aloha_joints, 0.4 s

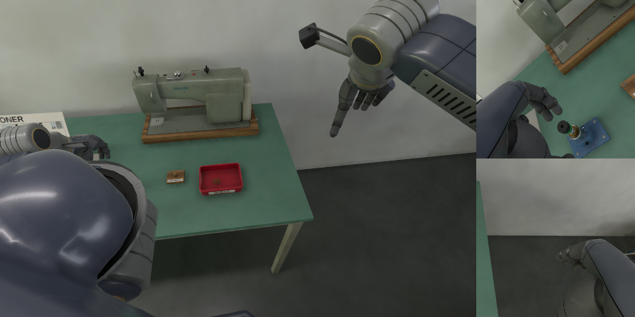R joints -1 106 -82 72 67 -92 71, 539 82 444, 0 0 -100, 100 0 0, 96, tips 15 -12 123, 21 106 124, 4 106 125, -13 107 122, -28 104 102. L joints -48 -50 111 99 56 -75 -9, 206 623 234, 0 1 -100, -77 -63 -1, 52, tips 15 -13 124, 24 -80 126, 6 -80 125, -10 -41 66, -21 -39 60. Torso joints 691. Camera 96 47 749, 53 38 -76, 58 -82 0
[-0.837, -0.880, 1.945, 1.735, 0.986, -1.316, -0.154, 0.54, 0.015, -0.013, 0.124, 0.024, -0.080, 0.126, 0.006, -0.080, 0.125, -0.010, -0.041, 0.066, -0.021, -0.039, 0.060, -0.020, 1.847, -1.425, 1.255, 1.172, -1.600, 1.242, 1.00, 0.015, -0.012, 0.123, 0.021, 0.106, 0.124, 0.004, 0.106, 0.125, -0.013, 0.107, 0.122, -0.028, 0.104, 0.102, 0.691]

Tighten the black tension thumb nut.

[-0.829, -0.876, 1.941, 1.762, 0.965, -1.329, -0.109, 0.54, 0.015, -0.013, 0.124, 0.024, -0.080, 0.125, 0.006, -0.080, 0.125, -0.010, -0.041, 0.066, -0.021, -0.039, 0.060, -0.020, 1.847, -1.425, 1.256, 1.171, -1.599, 1.243, 1.00, 0.015, -0.012, 0.123, 0.021, 0.106, 0.124, 0.004, 0.106, 0.125, -0.013, 0.107, 0.122, -0.028, 0.104, 0.102, 0.691]
